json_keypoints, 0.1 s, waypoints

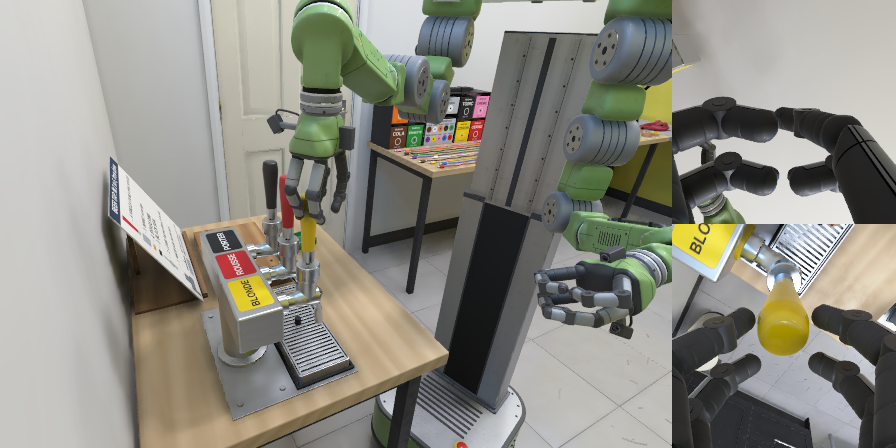R 633 -54 356, 0 0 -100, -95 -32 0, 36, tips 18 -26 146, 18 26 147, -18 25 146, -18 -25 146. L 522 282 293, 92 -36 -16, 40 85 35, 0, tips 0 0 147, 18 -11 108, -18 -11 108, -18 11 108. Base. Camera 1010 352 605, -64 -62 -45, -71 70 4
{"right": {"points": [632.9, -53.8, 475.9, 659.8, -45.1, 356.0, 606.7, -63.1, 355.9], "thumb": [17.9, -25.9, 146.1], "index": [18.4, 26.2, 146.8], "middle": [-18.4, 25.3, 146.4], "ring": [-18.4, -25.1, 146.3]}, "left": {"points": [411.9, 325.8, 312.0, 526.0, 290.9, 296.0, 518.1, 273.9, 289.1], "thumb": [-0.2, -0.1, 147.1], "index": [18.4, -11.1, 108.1], "middle": [-18.4, -11.2, 108.0], "ring": [-18.4, 11.4, 108.2]}, "base": [0.0, 0.0, 0.000]}

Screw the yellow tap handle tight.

{"right": {"points": [628.1, -56.3, 475.6, 651.0, -40.2, 355.6, 605.1, -73.0, 355.7], "index": [18.4, 25.9, 146.7], "middle": [-18.4, 23.9, 146.0], "ring": [-18.4, -25.4, 146.4]}, "left": {"points": [412.0, 325.7, 312.0, 526.0, 290.3, 296.0, 518.0, 273.3, 289.2], "thumb": [0.5, -1.1, 146.6], "index": [18.4, -11.8, 109.6], "middle": [-18.4, -11.8, 107.8], "ring": [-18.4, 10.5, 109.3]}, "base": [-0.4, -0.6, 0.000]}
